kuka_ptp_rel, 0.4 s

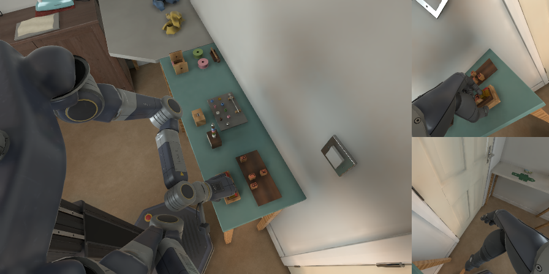R joints -47 27 79 141 -27 -105 34, 343 -328 240, 41 27 -87, 19 -96 -20, 96, tips 15 -12 123, 21 106 124, 4 106 125, -13 107 122, -28 104 102. L joints 13 37 -104 99 -8 -98 89, 363 -15 56, 12 13 -98, -99 -1 -12, 17, tips 15 -24 124, 15 -69 124, 6 -43 74, -10 -40 66, -22 -39 59. Torso joints 692. Base. Camera 281 -225 855, 10 49 -86, 94 -32 -8

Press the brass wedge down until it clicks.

R: PTP_REL {A1 0.00, A2 0.01, A3 -0.01, A4 0.08, A5 -0.02, A6 -0.06, A7 -0.04}
L: PTP_REL {A1 -0.62, A2 0.33, A3 1.39, A4 1.62, A5 0.40, A6 -2.04, A7 -0.97}
L: GRIP(35.5)
L: SET_thumb({thumb_x -0.1, thumb_y 13.4, thumb_z 0.0})
L: SET_index({index_x 1.9, index_y -16.8, index_z 0.5})
